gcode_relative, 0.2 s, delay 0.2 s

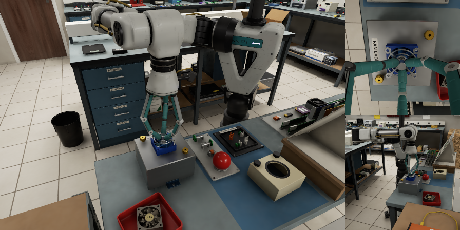R 526 -93 133, 3 -1 -100, 91 41 2, 12, tips 0 -14 198, 10 6 198, -10 5 199. Camera 924 178 531, -71 -43 -56, -51 86 0

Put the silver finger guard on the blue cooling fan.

G91 G1 X0.1 Y0.0 Z-0.4 A0.0 B0.0 C0.0 S0.0
M100 (index) 0.3 -1.3 0.6
M100 (middle) 0.1 -1.1 -0.4
